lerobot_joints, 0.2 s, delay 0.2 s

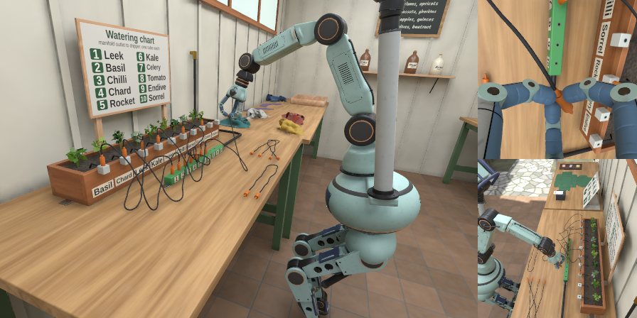R joints 8 11 96 19 48 6, 526 -21 178, 29 17 -94, 88 -43 19, 7, tips 0 -10 131, 12 8 133, -10 0 132. Torso joints 186. Base. Camera 59 1074 418, 32 -88 -35, -93 -36 6
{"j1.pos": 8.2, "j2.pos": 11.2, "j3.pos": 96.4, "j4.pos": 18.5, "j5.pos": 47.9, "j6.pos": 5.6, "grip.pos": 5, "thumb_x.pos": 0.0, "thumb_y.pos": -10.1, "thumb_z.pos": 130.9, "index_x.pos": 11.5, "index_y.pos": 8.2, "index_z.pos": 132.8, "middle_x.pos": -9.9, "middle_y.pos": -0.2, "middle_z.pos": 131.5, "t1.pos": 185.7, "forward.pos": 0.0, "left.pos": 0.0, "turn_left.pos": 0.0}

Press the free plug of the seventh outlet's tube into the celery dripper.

{"j1.pos": 20.2, "j2.pos": 18.0, "j3.pos": 84.6, "j4.pos": 44.2, "j5.pos": 60.9, "j6.pos": 12.8, "grip.pos": 0, "thumb_x.pos": 0.0, "thumb_y.pos": -3.9, "thumb_z.pos": 126.9, "index_x.pos": -3.2, "index_y.pos": -2.0, "index_z.pos": 121.9, "middle_x.pos": 4.1, "middle_y.pos": -2.1, "middle_z.pos": 122.5, "t1.pos": 185.7, "forward.pos": 0.0, "left.pos": 0.0, "turn_left.pos": 0.0}
